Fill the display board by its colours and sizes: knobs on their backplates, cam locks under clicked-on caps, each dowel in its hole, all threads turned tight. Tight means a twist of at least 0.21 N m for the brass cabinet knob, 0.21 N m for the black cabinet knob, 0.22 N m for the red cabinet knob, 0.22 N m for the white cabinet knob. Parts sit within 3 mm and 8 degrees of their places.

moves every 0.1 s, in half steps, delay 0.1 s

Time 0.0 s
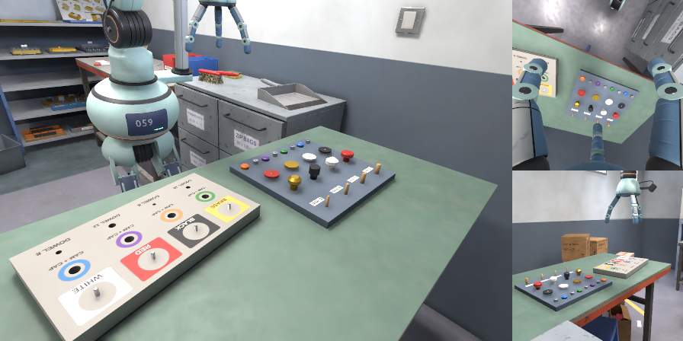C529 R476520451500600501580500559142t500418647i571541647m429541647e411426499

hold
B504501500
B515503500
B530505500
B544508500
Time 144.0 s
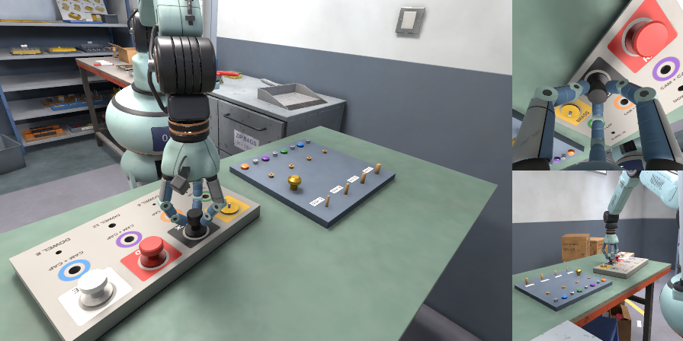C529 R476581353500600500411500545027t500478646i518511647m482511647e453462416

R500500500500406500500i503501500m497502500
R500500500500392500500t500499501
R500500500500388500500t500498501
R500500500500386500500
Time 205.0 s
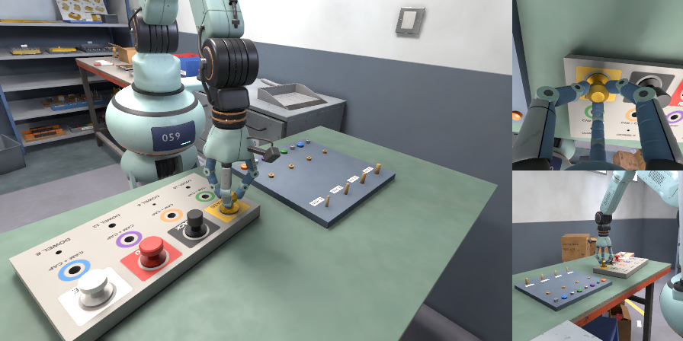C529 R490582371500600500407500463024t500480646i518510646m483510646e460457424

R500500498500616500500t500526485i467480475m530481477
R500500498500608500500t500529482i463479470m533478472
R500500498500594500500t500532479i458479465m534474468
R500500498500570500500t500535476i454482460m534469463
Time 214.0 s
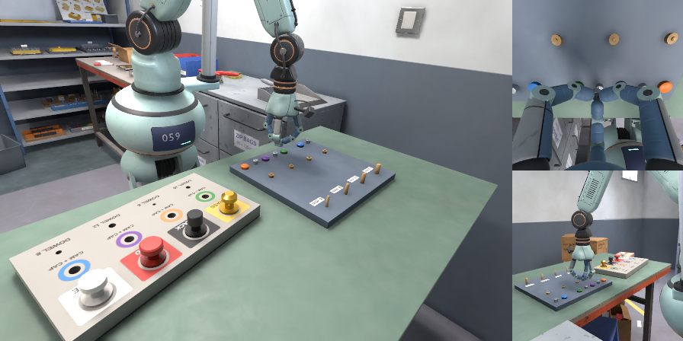C529 R518582439500600501403500477009t500486632i510506632m489506632e476445455

R434494413
R436496413
R434496411
R434496411
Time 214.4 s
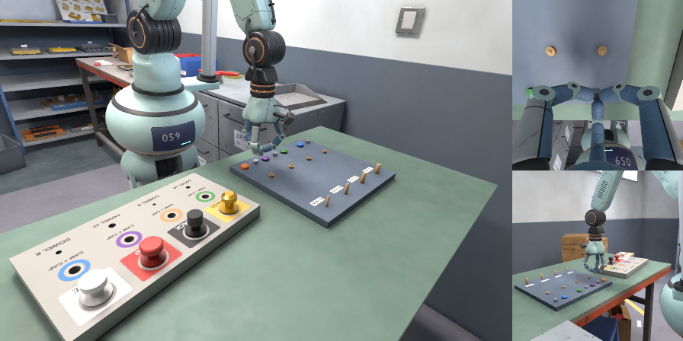C529 R503581420501600500403501477009t500486632i510506632m489506632e468443446

R434498413
R434500413
R436498413
R434498413
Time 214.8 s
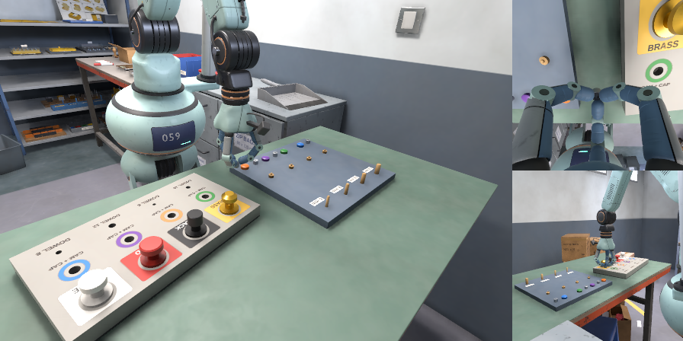C529 R489581401501600501403501477009t500486632i510506632m489506632e460444438

R434500413
R434502411498500502500
R434502413
R434502415
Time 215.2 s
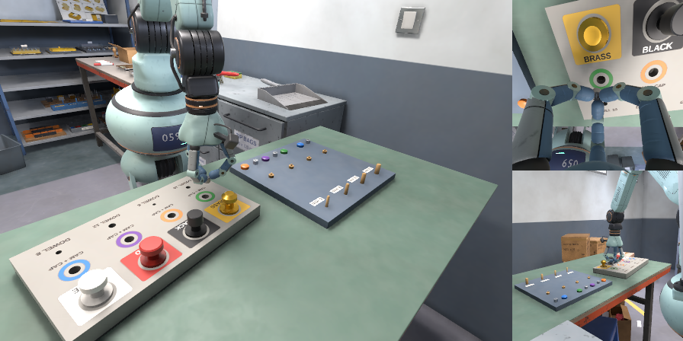C529 R474581381501600500403501477009t500486632i510506632m489506632e453448429

R434504413i490494493m509493493
R434504411
R434504411
R436506415
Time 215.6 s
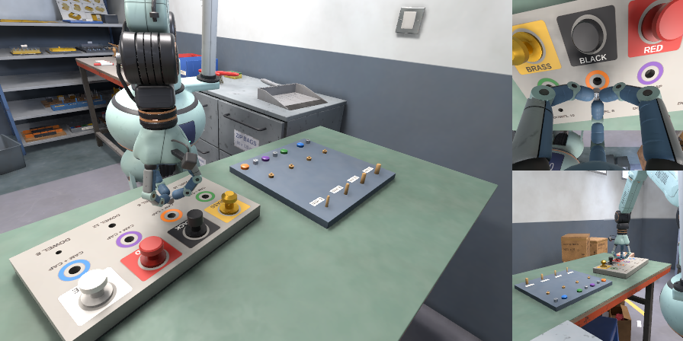C529 R460581362501600500403501477009t500486632i510506633m489506632e446454419

R434508413
R436510413
R436512415
R441514421
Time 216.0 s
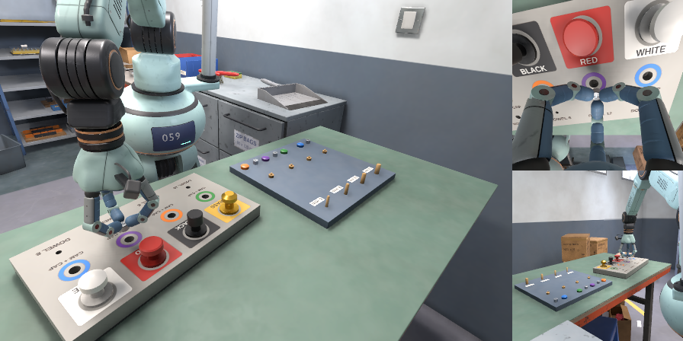C529 R447583345501600500403501477009t500486632i510506633m489506632e438465409

R452516438
R468518459
R486512481
hold
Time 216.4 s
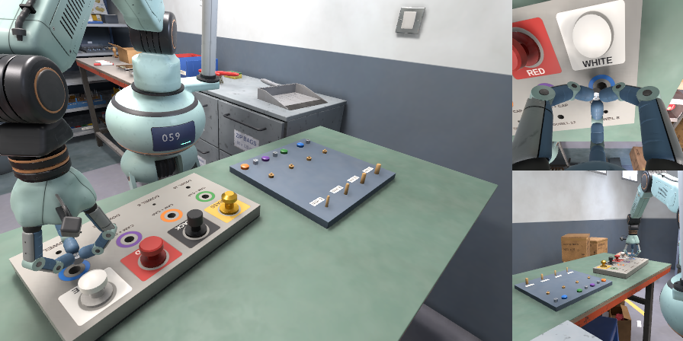C529 R435586329501600500403501477009t500486632i510506633m489506632e432476402

hold
hold
R500504498
R500506498
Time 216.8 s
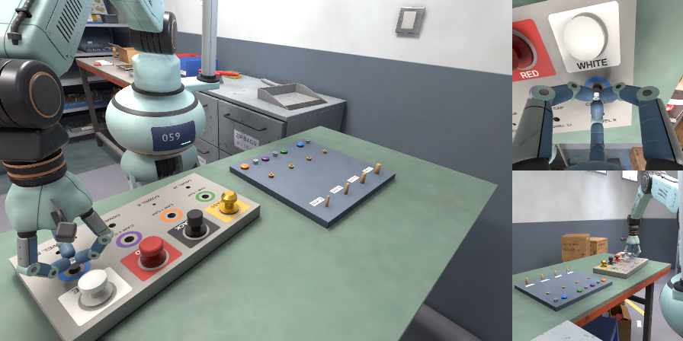C529 R435587328500600500403500477009t500486632i510506633m489505632e432477402

R500510498
R500512500
R500512500
R500510500
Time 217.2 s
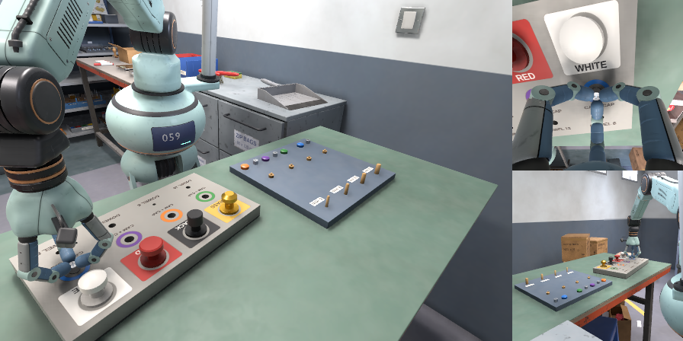C529 R435589328500600500403500477009t500486632i510506633m489505632e432479401

R500508500
hold
hold
hold
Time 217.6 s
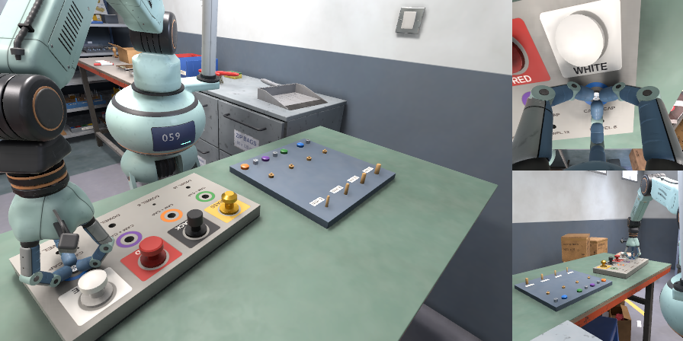C529 R435591328500600500403500477009t500486632i510505633m489505632e432480401

Rt500504497i495497496m505497496
R500502500t500499500i499500500m501500500
Rt500498500i502501500m498501500
R502498502t500495500i504502500m496502500
R509488513t500490500i511506500m490506500
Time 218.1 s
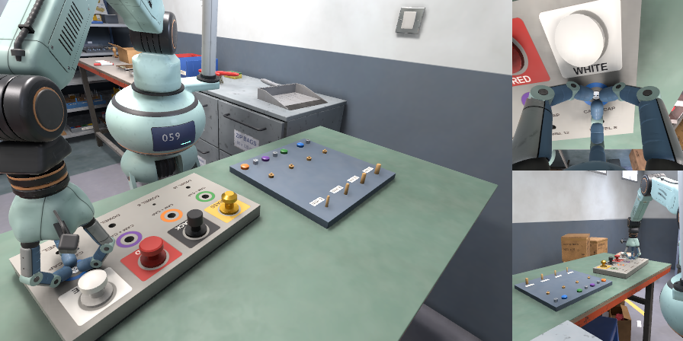C529 R435591328500600500403500477011t500484632i510506633m488506632e432480400

R519480528t500490500i512507500m490507500
R533478551t500494500i509505500
R546478570
R555482581
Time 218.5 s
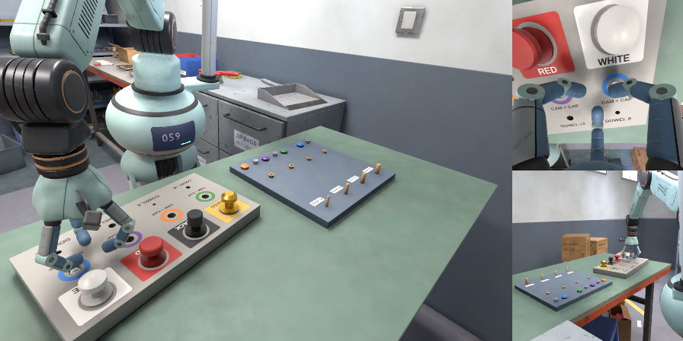C529 R440587336500600499403500477034t500474632i522512633m479512632e435472404

R560486587
R560490589
R558492585
R558494585
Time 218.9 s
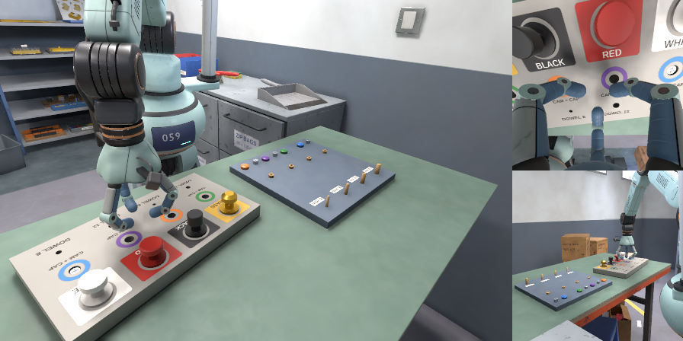C529 R453584355500600499403500477036t500474632i523513633m478513632e442459414

R560496587
R560496587
R560498587
R558500585
